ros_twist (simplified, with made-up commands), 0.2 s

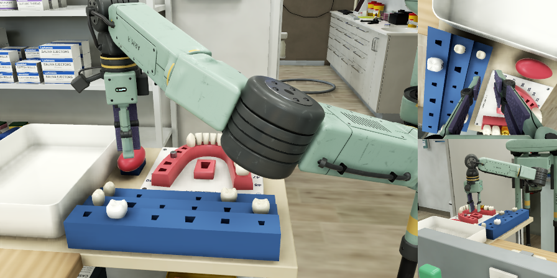R 733 -184 115, 0 -1 -100, 2 -100 1, 27. Base. Camera 684 502 402, -14 -91 -38, -99 16 -1

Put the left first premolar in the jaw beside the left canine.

twist: {linear: {x: 0.137, y: 0.167, z: -0.046}, angular: {x: 0.00, y: 0.02, z: -0.50}}
gripper: {position: 0.027}
cmd_vel: {linear: {x: 0.000, y: 0.000}, angular: {z: 0.00}}
